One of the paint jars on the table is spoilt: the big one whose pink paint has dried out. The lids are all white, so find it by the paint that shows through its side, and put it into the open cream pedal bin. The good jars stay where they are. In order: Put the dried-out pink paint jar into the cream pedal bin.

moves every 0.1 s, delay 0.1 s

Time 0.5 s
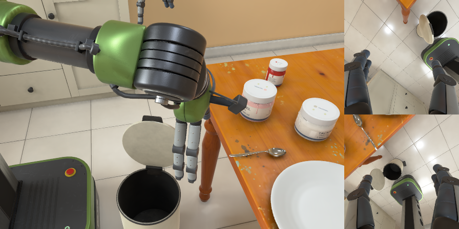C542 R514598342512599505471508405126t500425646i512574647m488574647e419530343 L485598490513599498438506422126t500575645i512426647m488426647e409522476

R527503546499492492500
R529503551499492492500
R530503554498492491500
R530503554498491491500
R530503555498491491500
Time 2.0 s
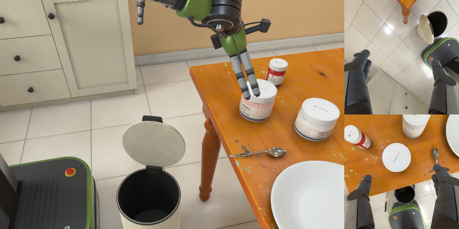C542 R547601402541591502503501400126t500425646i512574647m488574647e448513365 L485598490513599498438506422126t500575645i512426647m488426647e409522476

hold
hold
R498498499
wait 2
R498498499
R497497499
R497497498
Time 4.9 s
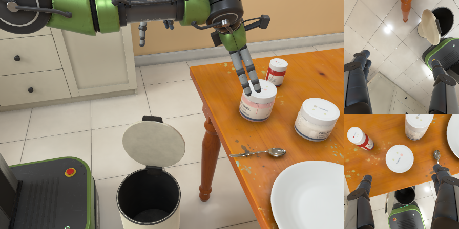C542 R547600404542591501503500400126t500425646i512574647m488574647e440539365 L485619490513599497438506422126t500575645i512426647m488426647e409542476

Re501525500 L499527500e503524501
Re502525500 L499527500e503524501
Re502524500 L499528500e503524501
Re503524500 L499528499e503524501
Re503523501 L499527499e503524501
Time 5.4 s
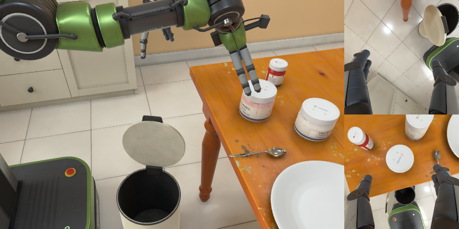C542 R547600404542591501503500400126t500425646i512574647m488574647e440550365 L485631490513599497438506422126t500575645i512426647m488426647e409553476

Re504523501 L499525499e502524501
Re505522501 L499525500e502524501
Re505522501 L499524500e502524501
Re506522501 L499524500e502524501
Re506522501 L499522500e502525500
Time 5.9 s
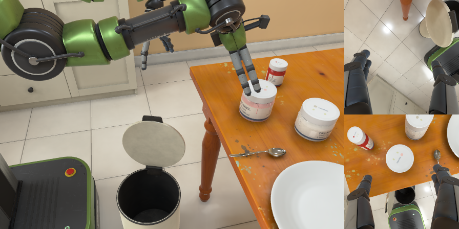C542 R547600404543590501503500400126t500425646i512574647m488574647e441561365 L485643490513599497438506422126t500575645i512426647m488426647e409564476

Re506521501 L499521500e501526500
Re507521501 L499519499e501525500
Re506518501 L499518499e501522500
R499500499e506514501 L499516499e502517500
Re505511501 L499514500e502513501
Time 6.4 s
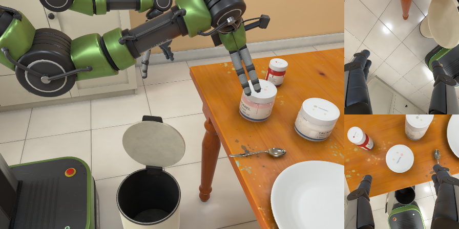C542 R547600404543590501503500400126t500425646i512574647m488574647e442571365 L485652490513599498438506422126t500575645i512426647m488426647e409576476

Re504509501 L499512500e502511501
R499500500 L499510500e502509501
L499507500e502507501
L499505500e502504501
hold
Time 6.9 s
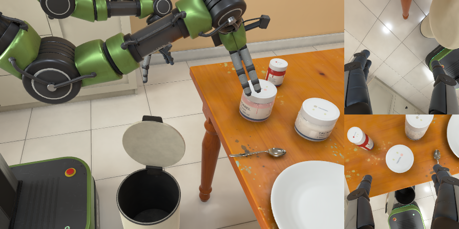C542 R547600404543591501503500400126t500425646i512574647m488574647e444575366 L485657490513599498438506422126t500575645i512426647m488426647e409581476

L499501499
hold
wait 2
R503508500
R508517500t500504500i500496500m500496500
R513527499t500512500i500488500m500488500
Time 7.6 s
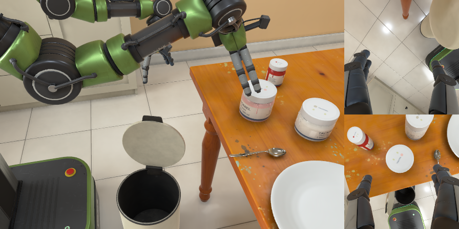C542 R548601404542591501503500400126t500425646i512574647m488574647e444576366 L485657490513599498438506422126t500575645i512426647m488426647e409582476

R516531499
R516533499t500505500i500500499m500500499
R516531500t500507501i500495501m500495501
R513527500t500502500i500497500m500497500
R511523500t500507501i500494501m500494501
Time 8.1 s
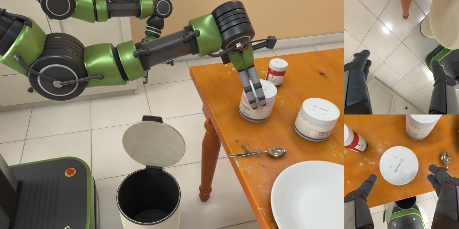C542 R554614404542591501503500400111t500437646i512564647m488564647e447573366 L485657490513599498438506422126t500575645i512426647m488426647e409582476

R509518500t500516501i500487501m500487501
R506514500t500501500i500499500m500499500
R504508500t500507500i500494500m500494500
Rt500491498i500506499m500506499
Ri500505499m500505499
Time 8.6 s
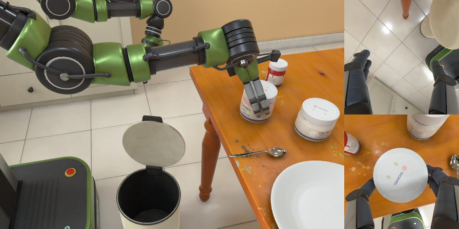C542 R559622404542591501503500400092t500446647i512555648m488555648e451570366 L485657490513599498438506422126t500575645i512426647m488426647e409582476

Rt500500499i500499499m500499499
Rt500511499i500490499m500490499
hold
Rt500510500i500489500m500489500
Rt500504501i500498501m500498501
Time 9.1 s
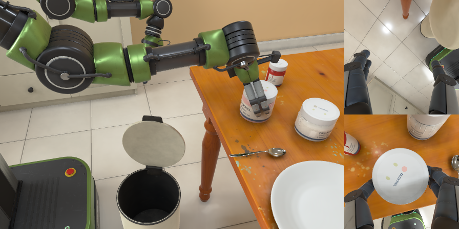C542 R559623404542591501503500400084t500449645i512550646m488550646e451570366 L485657490513599498438506422126t500575645i512426647m488426647e409582476

Rt500514500i500490500m500491500
Rt500524498i500483500m500484500
Rt500525497i500481499m500482499
Rt500528496i500477498m500478498
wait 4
R500499499
hold
hold
hold
R497490500501499500500
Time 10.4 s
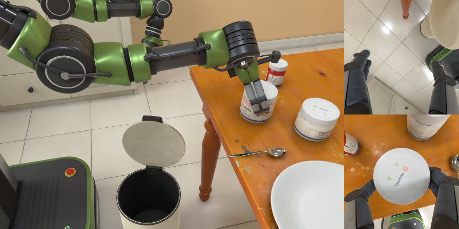C542 R559623404542591501503500400079t500452645i512549647m488548647e451569366 L485657490513599497438506422126t500575645i512426647m488426647e409582476

R493481500501498500500
R483472500501495500500
R471469499501492500500
R455471498500489500500
R444477497500486501500
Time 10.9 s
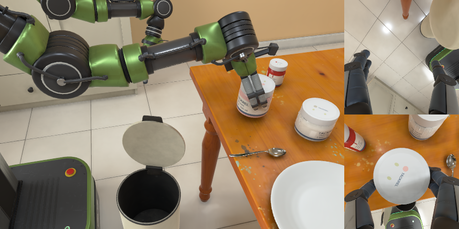C542 R554616404542591504508501400079t500452645i512549647m488548647e448573365 L485658490513599498438506422126t500575645i512426647m488426647e409582476

R437485496499484501500
R435492495498483501500
R434500495497483501500
R435508497497482501500
R438519499496481502500
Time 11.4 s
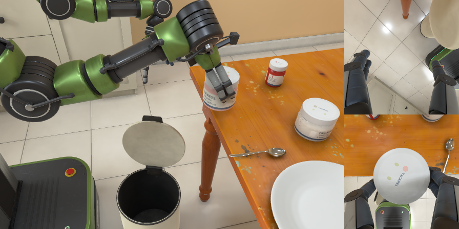C542 R529610402540591512531499405079t500452645i512549647m488548647e431585361 L485658490513599497438506422126t500575645i512426647m488426647e409582476

R444530501496480503500
R454542503496480503500
R464551505496481503500
R473557506496483503500
R478560506496485503500
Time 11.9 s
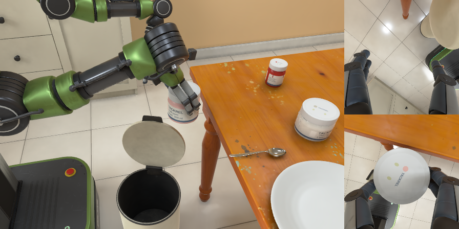C542 R506625403533593517557495418079t500452645i512549647m488548647e416591359 L485657490513599498438506422126t500575645i512426647m488426647e409582476

R481561505497486502500
R482561504497486502500
R482561503497486502500 L499499500
R482560503496487502500
R481560503496487501500
